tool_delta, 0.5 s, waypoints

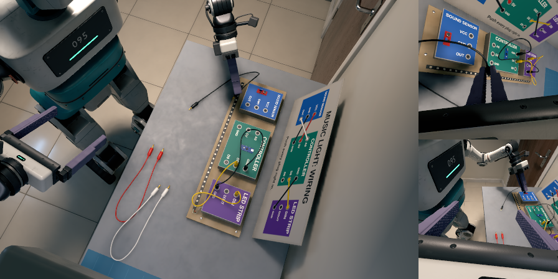R -295 714 297, 42 49 76, 86 4 -50, 128. L 105 930 522, 24 75 -61, -2 -63 -78, 10. Camera 1071, 2 94 35, 100 -2 0

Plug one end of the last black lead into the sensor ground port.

R500500500 L538506510502522573490
